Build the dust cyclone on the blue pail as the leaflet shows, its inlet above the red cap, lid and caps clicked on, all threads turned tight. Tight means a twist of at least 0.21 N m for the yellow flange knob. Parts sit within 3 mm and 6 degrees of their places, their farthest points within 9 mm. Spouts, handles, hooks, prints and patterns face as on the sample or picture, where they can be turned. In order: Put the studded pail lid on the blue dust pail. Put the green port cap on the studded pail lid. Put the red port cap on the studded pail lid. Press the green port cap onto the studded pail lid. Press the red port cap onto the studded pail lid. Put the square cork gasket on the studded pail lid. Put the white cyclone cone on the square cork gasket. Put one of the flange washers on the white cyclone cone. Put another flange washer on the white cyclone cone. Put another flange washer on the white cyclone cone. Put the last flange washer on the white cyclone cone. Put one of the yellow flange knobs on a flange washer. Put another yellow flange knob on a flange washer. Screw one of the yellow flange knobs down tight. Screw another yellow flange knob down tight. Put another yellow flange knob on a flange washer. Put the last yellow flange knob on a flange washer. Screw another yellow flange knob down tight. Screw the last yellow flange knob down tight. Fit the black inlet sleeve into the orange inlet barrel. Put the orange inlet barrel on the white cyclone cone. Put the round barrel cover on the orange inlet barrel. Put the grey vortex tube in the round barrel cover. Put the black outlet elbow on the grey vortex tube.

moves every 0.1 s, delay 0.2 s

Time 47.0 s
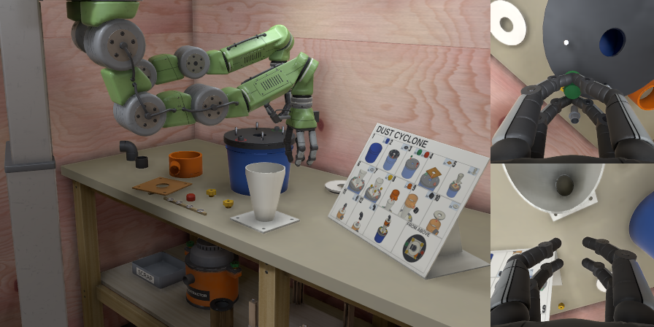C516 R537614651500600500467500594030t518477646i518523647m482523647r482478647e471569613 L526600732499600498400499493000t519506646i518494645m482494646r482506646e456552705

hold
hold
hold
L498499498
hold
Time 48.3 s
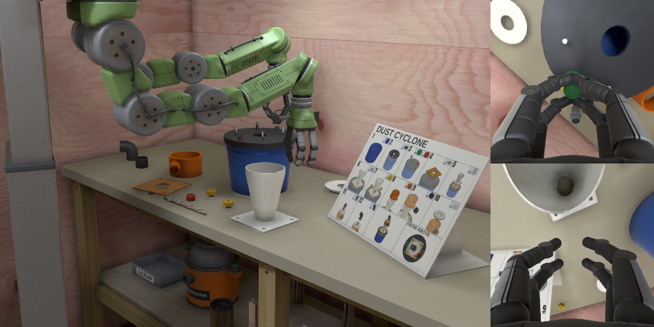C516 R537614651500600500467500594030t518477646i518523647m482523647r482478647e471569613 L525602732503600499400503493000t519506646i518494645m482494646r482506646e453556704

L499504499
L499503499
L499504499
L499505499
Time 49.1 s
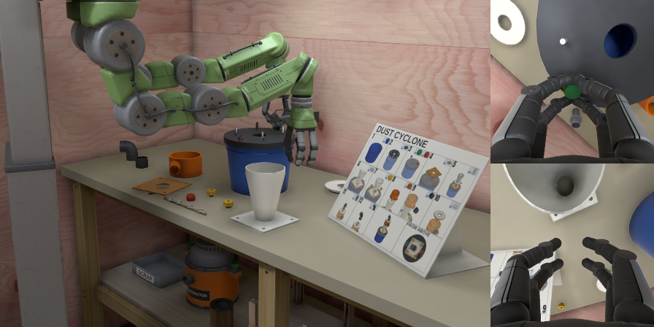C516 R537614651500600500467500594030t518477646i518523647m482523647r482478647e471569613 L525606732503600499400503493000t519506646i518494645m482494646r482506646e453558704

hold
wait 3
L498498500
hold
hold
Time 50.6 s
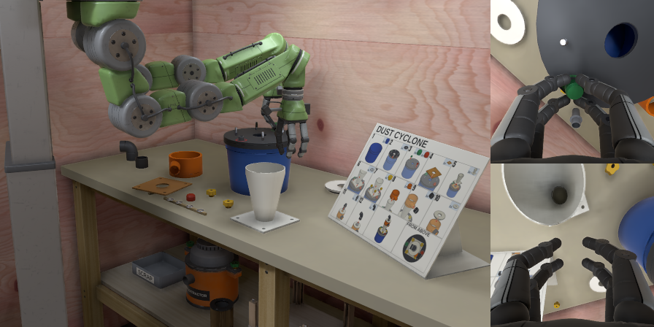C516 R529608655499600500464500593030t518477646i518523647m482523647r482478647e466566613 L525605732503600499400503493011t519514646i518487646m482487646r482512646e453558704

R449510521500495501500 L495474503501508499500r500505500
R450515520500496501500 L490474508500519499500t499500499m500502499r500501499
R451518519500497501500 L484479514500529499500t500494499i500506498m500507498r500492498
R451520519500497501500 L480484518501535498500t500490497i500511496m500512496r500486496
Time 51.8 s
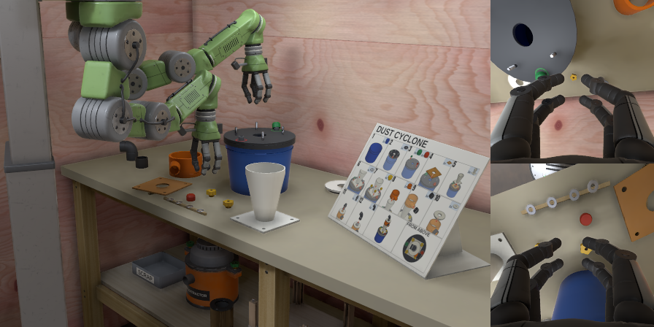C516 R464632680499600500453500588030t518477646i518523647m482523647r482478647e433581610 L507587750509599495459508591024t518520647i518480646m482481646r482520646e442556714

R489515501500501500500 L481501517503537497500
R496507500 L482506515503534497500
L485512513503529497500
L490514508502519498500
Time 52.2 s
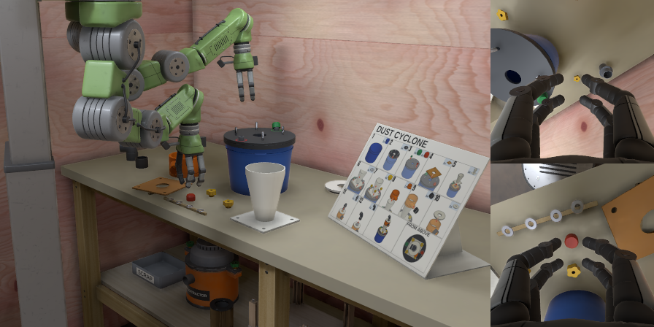C516 R456641682500600500453500588030t518477646i518523647m482523647r482478647e431584609 L500587758511599494508505600025t518520647i518480646m482481646r482520646e438556717

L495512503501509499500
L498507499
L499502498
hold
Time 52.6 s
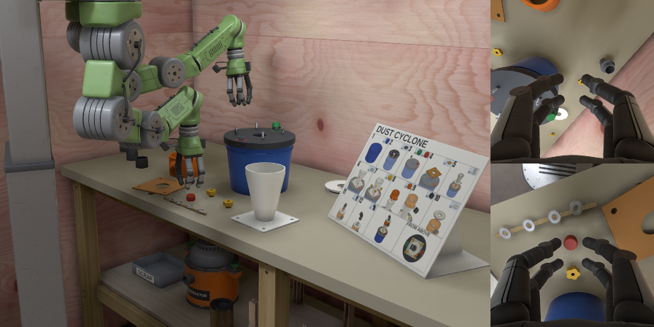C516 R456641682500600500453500588030t518477646i518523647m482523647r482478647e431584609 L496593762512599493538502593025t518520647i518480646m482481646r482520646e435562719

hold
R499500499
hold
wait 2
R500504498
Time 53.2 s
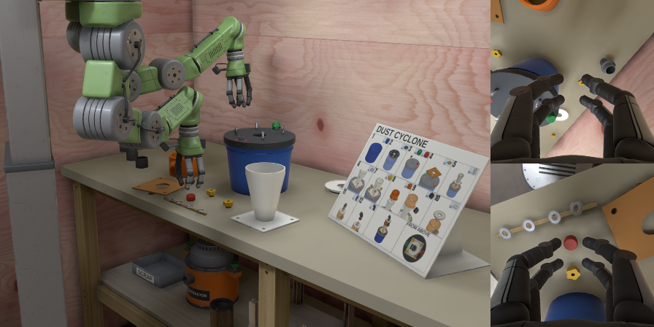C516 R456641682500600500453500588030t518477646i518523647m482523647r482478647e431584609 L496593762512599493537502593025t518520647i518480646m482481646r482520646e435562719

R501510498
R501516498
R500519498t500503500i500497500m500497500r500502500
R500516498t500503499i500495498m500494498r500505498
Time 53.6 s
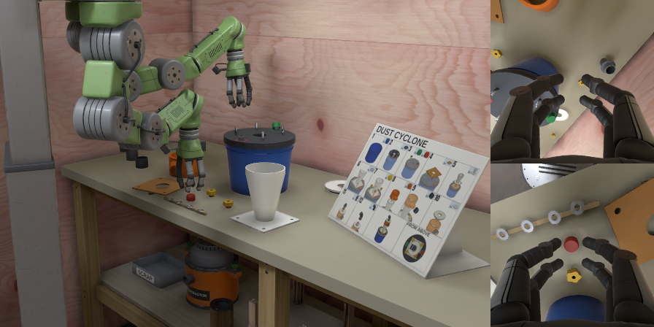C516 R456646682500600500453500588030t518477646i518523647m482523647r482478647e431586609 L496593762512599493537502593025t518520647i518480646m482481646r482520646e435562719

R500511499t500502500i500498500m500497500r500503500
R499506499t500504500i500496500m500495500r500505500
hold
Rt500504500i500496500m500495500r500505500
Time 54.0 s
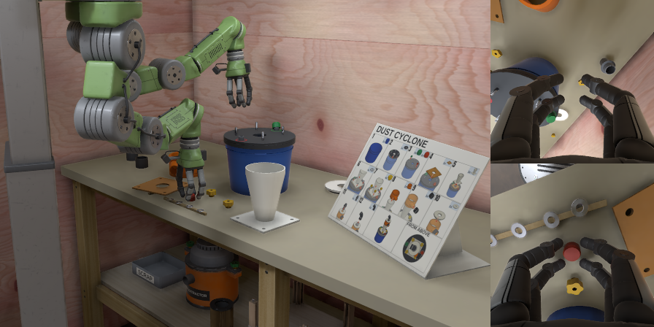C516 R457651682500600500453500588024t518480646i518520646m482519646r482481646e431588609 L496593762512599493537502593025t518520647i518480646m482481646r482520646e435562719

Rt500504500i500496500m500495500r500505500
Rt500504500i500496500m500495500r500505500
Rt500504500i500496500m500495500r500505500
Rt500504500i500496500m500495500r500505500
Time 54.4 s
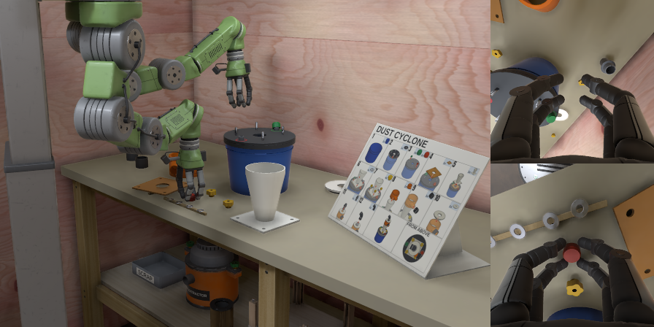C516 R456651682500600500453500588013t518486646i518515646m482513647r482487647e431588609 L496593762512599493537502593025t518520647i518480646m482481646r482520646e435562719

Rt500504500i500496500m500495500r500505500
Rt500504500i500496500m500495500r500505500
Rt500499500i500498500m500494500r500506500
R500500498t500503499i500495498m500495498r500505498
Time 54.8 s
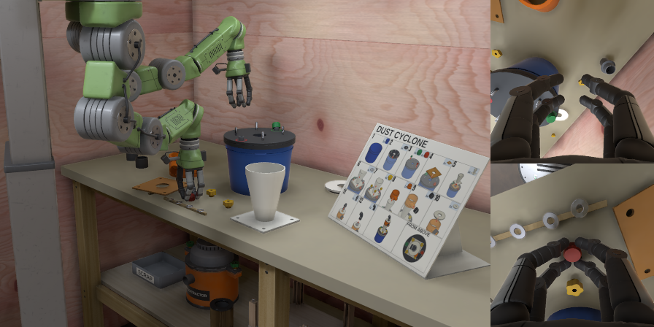C516 R456651682500600500453500588006t518490647i518511647m482509647r482491647e431588609 L496593762512599493537502593025t518520647i518480646m482481646r482520646e435562719

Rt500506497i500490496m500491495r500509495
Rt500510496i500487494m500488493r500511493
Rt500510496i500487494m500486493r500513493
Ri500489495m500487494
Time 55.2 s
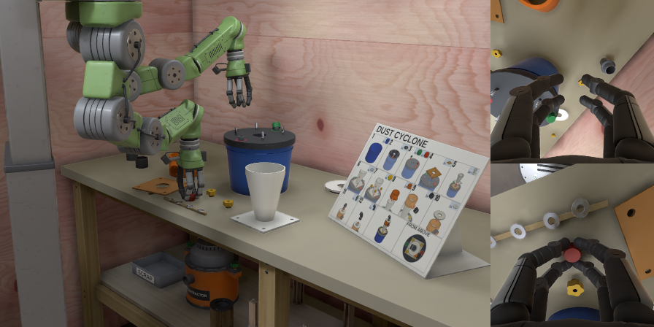C516 R457651682500600500453500588000t518492646i518508646m482506646r482494646e431588609 L496593762512599493537502593025t518520647i518480646m482481646r482520646e435562719

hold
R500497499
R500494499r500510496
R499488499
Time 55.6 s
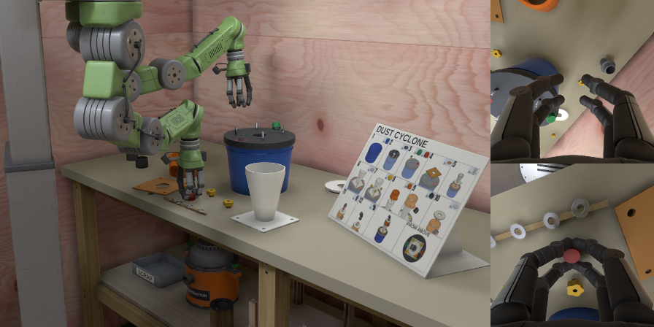C516 R457651682500600500453500588000t519494645i518507645m482503645r482497644e431588609 L496593762512599493537502593025t518520647i518480646m482481646r482520646e435562719

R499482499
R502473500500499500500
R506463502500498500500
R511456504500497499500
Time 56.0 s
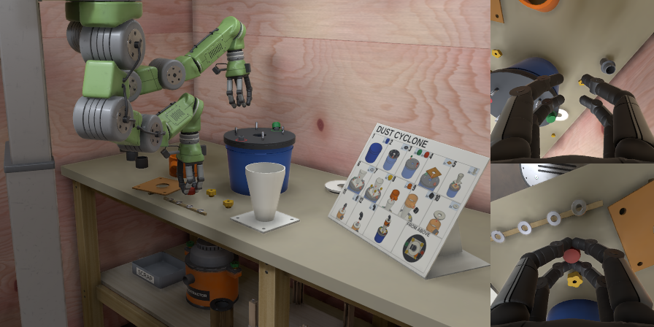C516 R457643682500600500453500588000t519494645i518507645m482502645r482496645e431585609 L496593762512599493537502593025t518520647i518480646m482481646r482520646e435562719

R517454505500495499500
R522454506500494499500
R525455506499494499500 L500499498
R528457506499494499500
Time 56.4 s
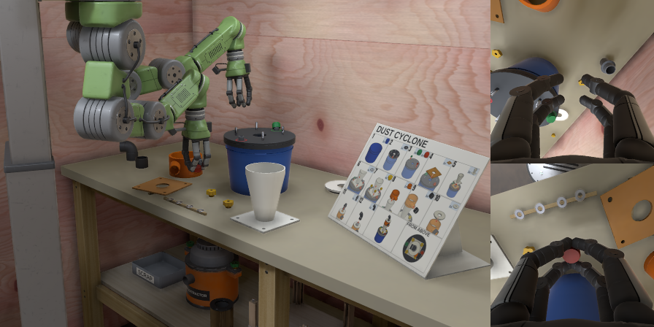C516 R464624685501600501447500585000t519494645i518506645m482502645r482496646e435576614 L496593762512599493537502593025t518520647i518480646m482481646r482520646e435562719

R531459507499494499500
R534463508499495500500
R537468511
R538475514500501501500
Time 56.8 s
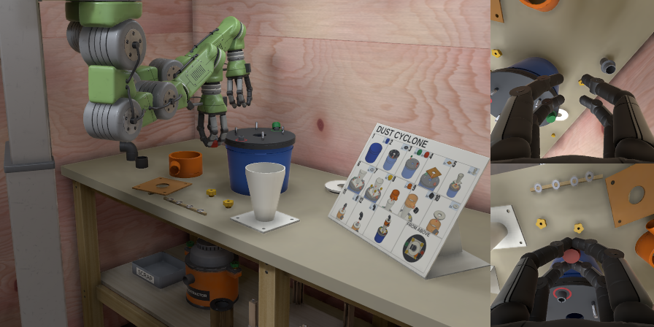C516 R478607688502600499440502580000t519494645i518506645m482502645r482496646e442564622 L496593762512599493537502593025t518520647i518480646m482481646r482520646e436562719

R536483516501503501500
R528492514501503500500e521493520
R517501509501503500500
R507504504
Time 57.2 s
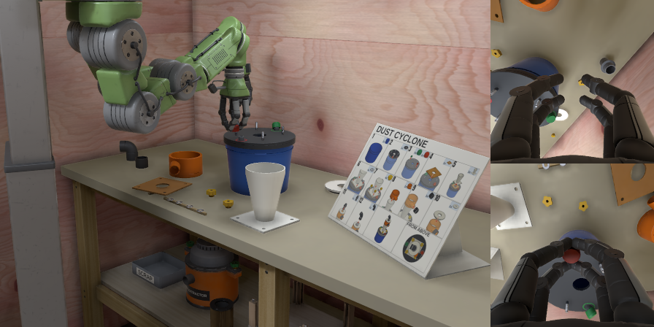C516 R492599694500600499442501581000t519494645i518506645m482502645r482496646e451557630 L496593762512599493537502593025t518520647i518480646m482481646r482520646e435562719

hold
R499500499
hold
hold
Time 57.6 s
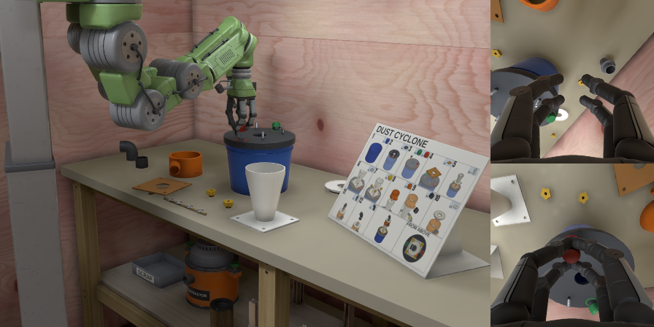C516 R495600696500600499443501582000t519494645i518506645m482502645r482496646e454557634 L496593762512599493537502593025t518520647i518480646m482481646r482520646e435562719

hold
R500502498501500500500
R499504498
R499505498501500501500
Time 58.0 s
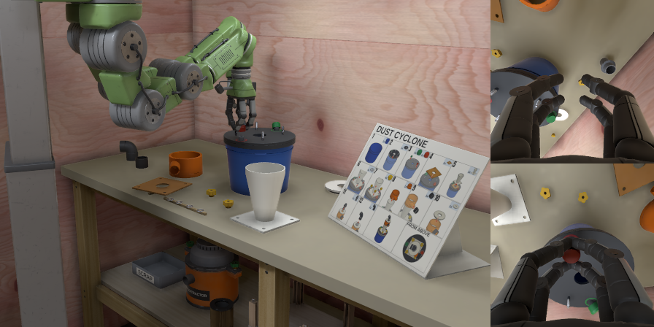C516 R496601696500600500443500582000t519494645i518506645m482502645r482496646e454557633 L496593762512599493537502593025t518520647i518480646m482481646r482520646e436562719

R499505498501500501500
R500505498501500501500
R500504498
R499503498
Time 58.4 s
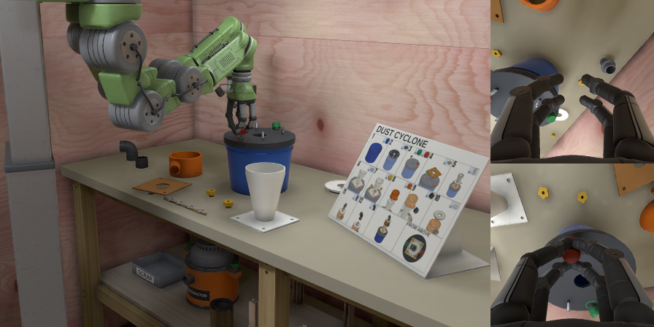C516 R495603696499600501443499582000t519494645i518506645m482502645r482496646e455559633 L496593762512599493537502593025t518520647i518480646m482481646r482520646e435562719

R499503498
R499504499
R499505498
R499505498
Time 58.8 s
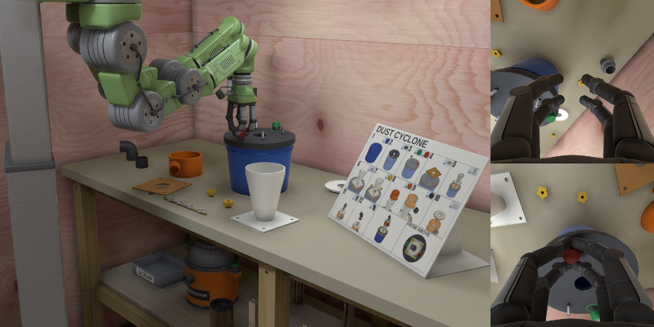C516 R496605696498600501443498582000t519494645i518506645m482502645r482496646e455560633 L496593762512599493537502593025t518520647i518480646m482481646r482520646e435562719

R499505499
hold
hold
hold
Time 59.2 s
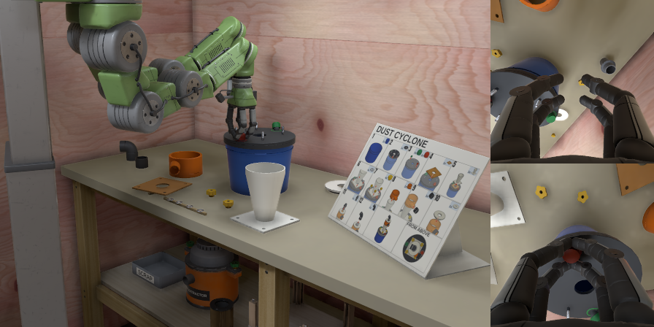C516 R496607696498600501443498582000t519494645i518506645m482502645r482496646e454562632 L496593762512599493537502593025t518520647i518480646m482481646r482520646e435562719

L503498494t500496499i500502500m500502500r500498500
Rt499501499i500496498m500497498r500505497 L510497488501501500500t500494499i500504500m500504500r500496500e507495495
R500498498t499493501i500506501m500509501r500493500e501499501 L520495479501503500500e510488491
R500497498t499487502i500513502m500517502r500485501e501501501 L528494471501504500500t500496500i500504500m500504500r500496500
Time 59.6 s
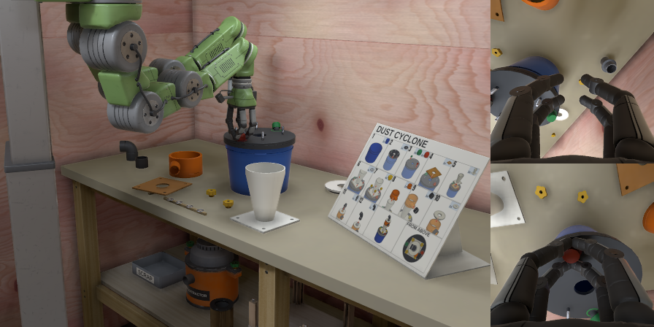C516 R495607696498600501443498582000t519494645i518506645m482502645r482495646e454561632 L498593760512599493538502593020t518517646i518481646m482482646r482518646e436561718

R499494498t499486502i500514502m500519503r500483502 L534494465501504500500t500496500i500504500m500504500r500496500
R499490498t499488501i500512501m500514502r500485501 L538495461500504499500i500504500m500504500r500496500
R499485499t500495500i500505500m500506500r500493500 L539496460500504499500t500496500i500504500m500504500r500496500
R499484499501499499500t500500499i500501500m500501500r500499500 L537500462501504499500t500496500i500504500m500504500r500496500
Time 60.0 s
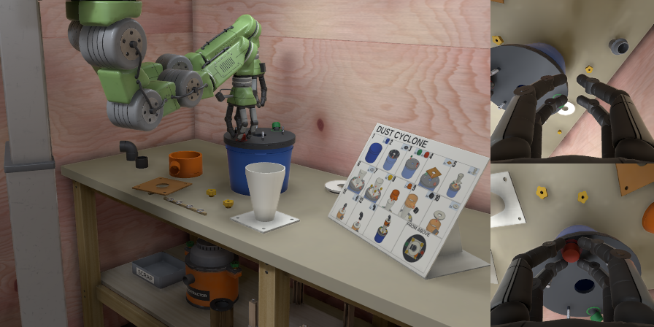C516 R496605696498600501443498582024t518480647i518519647m482519647r482480647e455561633 L513591746512599493543501590010t518512646i518486646m482487646r482514646e444557712

R500487500502496498500t500502500 L533508467501504499500t500496500i500504500m500504500r500496500
R502492501503492497500r500502500 L526516473t500496500i500504500m500504500r500496500
R504495503504486495500 L515518483500501499500t500496500i500504500m500504500r500496500
R505495505505482492500t500502500i500497500m500497500r500503500 L505515493500501499500i500505500m500505500r500496500
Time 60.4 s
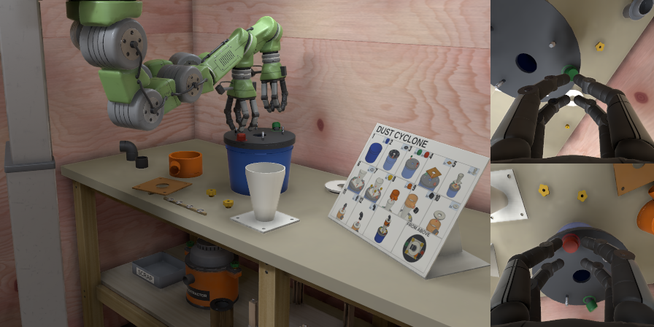C516 R496600697501600504438497578025t518480647i518520647m482520647r482479647e454559632 L527595732511599493548500588001t518507646i518490646m482491646r482509646e453557706

R503497504504485493500t500505500i500495500m500495500r500505500 L499509498i500505500r500496500
R501500502503491496500t500505500m500495500r500505500 L498502499t500497499i500504498m500504498r500496498
R500501500502496498500t500505500i500495500m500495500r500505500 Lt500496498i500506497m500505497r500494497
Rt500505500i500495500m500495500r500505500 Lt500495498m500506497e496485498
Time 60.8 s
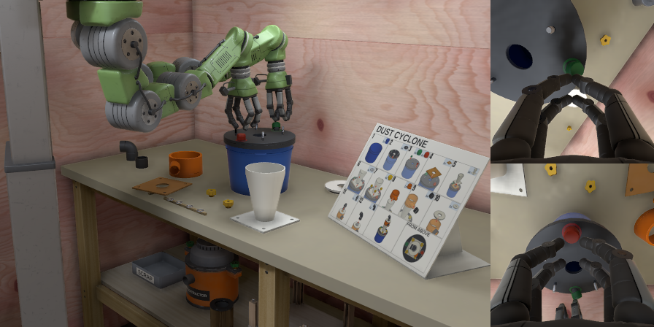C516 R498599699508599511423500564017t518484647i518517647m482517647r482483647e453564632 L529599730512599493549500587000t518506647i518493647m482494647r482507647e454560705

R500500498t500505500i500495500m500495500r500505500 Lm500505498r500495498
Rt500505500i500495500m500494500r500505500
Rt500505500i500495500m500494500r500505500
R499499499t500505500i500495500m500494500r500505500
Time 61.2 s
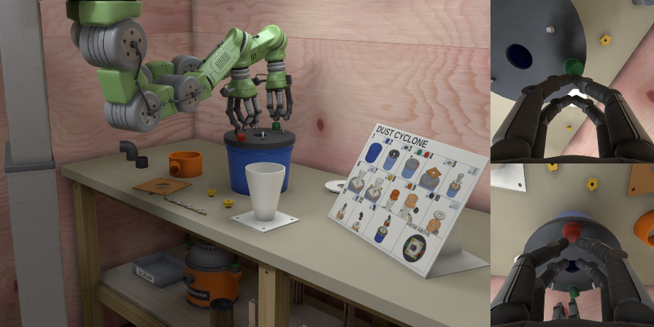C516 R498599699509599511422500563007t518489647i518512647m482512647r482488647e453565631 L529599730512599493549500587000t518505646i518493646m482494646r482506646e453558705

R499500499t500505500i500495500m500495500r500505500 L499500498
R499505499t500502499i500497499m500497499r500503499 L499505498t500497498i500505498
R499510498t500506497i500491496m500491496r500509496 L499510498
R499513498t500505498i500492497r500508497 L499513498
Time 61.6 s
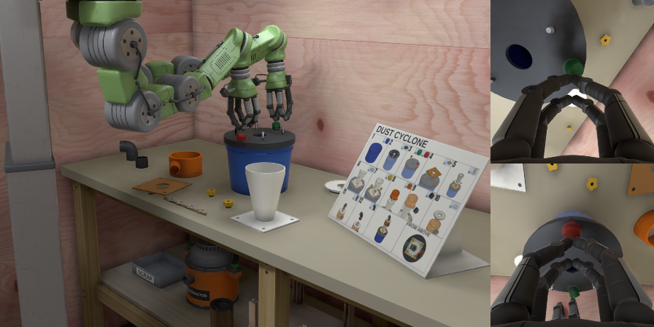C516 R498600699509599511422500563000t518494647i518508647m482506647r482493647e453565631 L529600730512599493549500587000t518505646i518493647m482494646r482506646e453559705

R500514499i500494498m500493498r500506498 L499517499t500497499r500496498
R500520499t500507497i500490496m500489495r500511495 L499521501t500497499i500509496m500507497r500494497
R500526500t501510496i500486494m500485493r500515493 L499524502t500497499i500513495m500509496r500491496
R499531499 L499529502t500495499i500515494m500511495r500489495
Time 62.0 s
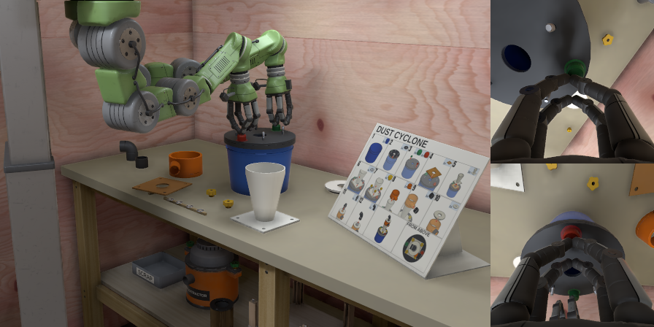C516 R498602699510599512422500563000t518495646i518507646m482505647r482493647e453567631 L529603729513599494549499587000t518502644i518489647m482494646r482506646e453561705

R500535499 L499533502t500495499i500517494m500512495r500488495
R500535500 Lt500494498i500518493m500513494r500487494
R505504505499500501500 L505505505499500501500
hold
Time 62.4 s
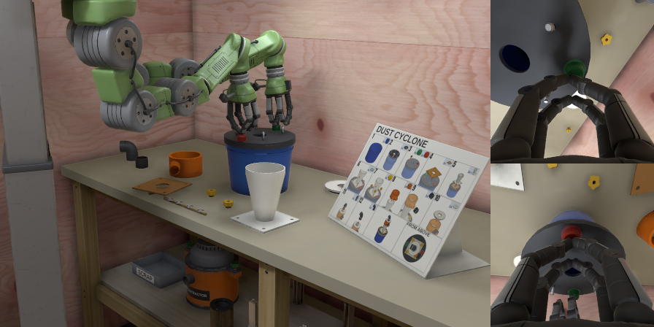C516 R498602699511599513422500563000t517496645i518507645m482505647r482494647e454567632 L529603729514599496549497587000t518502644i518489646m482495646r482506646e454562705

R504505504
hold
hold
R498505498
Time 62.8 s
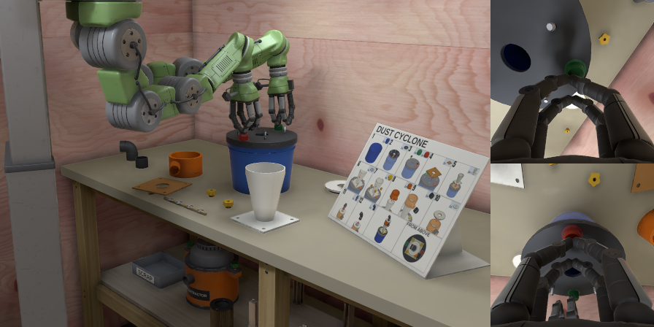C516 R500602700510599512422500563000t518496646i518506646m482505647r482494647e454566632 L531603731512599495548498588000t518501644i518490647m482495646r482506646e454560705

R499502498 L498502500
R499499498 L498498501
R499496499 L498495502
R499494500 L498492503i500516493
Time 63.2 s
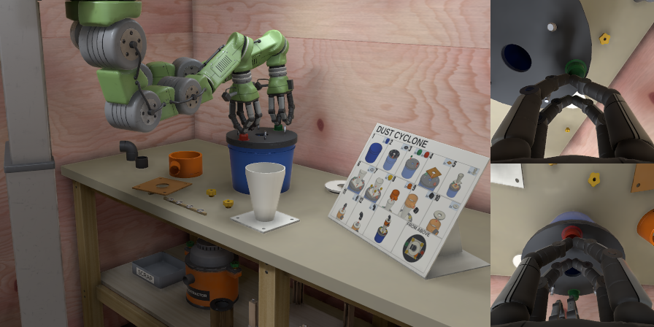C516 R500602700510599512422500563000t518496646i518507646m482505647r482494647e454566632 L531603731512599495548499587000t518502644i518490647m482495646r482506646e454560705

R499494500 L498493502
L498497500
R499499498
hold
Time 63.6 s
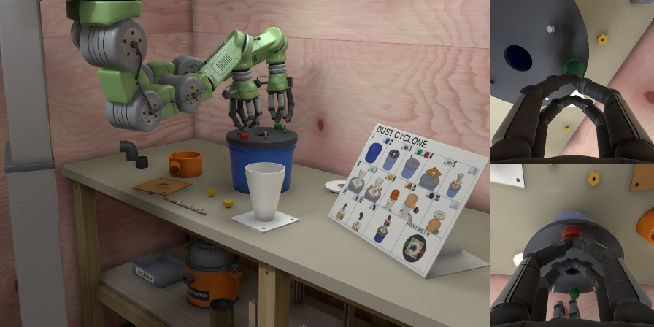C516 R500600701510599512422500563000t518496646i518507647m482505647r482494647e454565632 L530601732513599494548499587000t518503645i518492647m482495646r482506646e454559705

hold
hold
Rt500503499i500494498m500494498r500506498 L499500498t500499500i500507498m500504498r500496499
Rt500502499i500495498m500495498r500505498 Li500506498
Rt500502498m500495497 L499500498t500499500r500497499
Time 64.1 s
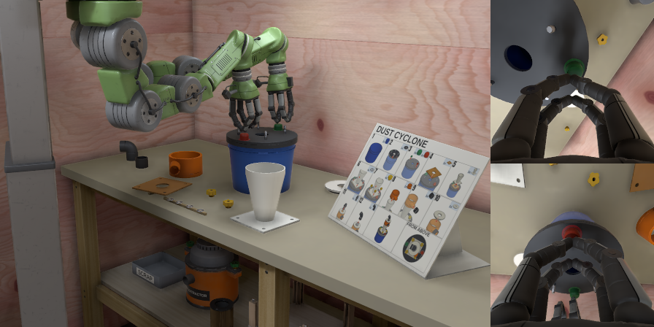C516 R500600700510599512422500563000t518495647i518507647m482505647r482494647e454565632 L531601732513599494549499587000t518503646i518491647m482494646r482506646e454559705

Rt500503498 Lt500499499m500504498r500496498
Rr500505497 Li500506497
hold
R499502499m500495498 L499501499i500505498
R499506499 L499506499
R500510499t500503498i500496498 L499510500
R501513499r500504498 L500512500m500504498r500497498
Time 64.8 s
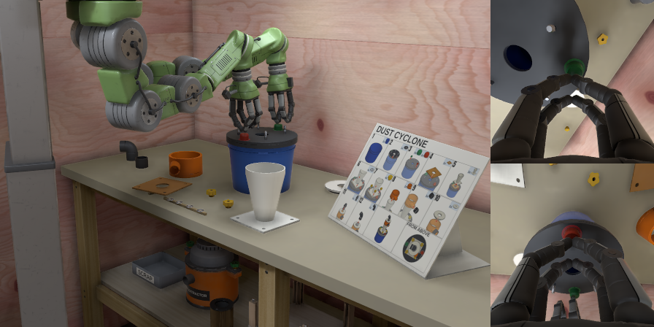C516 R500601701510599512422500563000t518494646i518507647m482506646r482493646e454566632 L531602732513599495549499587000t518505646i518492647m482494646r482506646e454560705

R501518500t500506497i500491496m500490495r500509496 L500518501
R502524500t500509496i500487494m500486493r500514493 L500524502500500500500t500497498i500506498m500506497r500494497
R502530500r500514494 L501529503t500493497i500511496m500511495r500489495
R502534501499500501500t500509497i500487495 L501533503t500492497i500513495m500513494r500487494
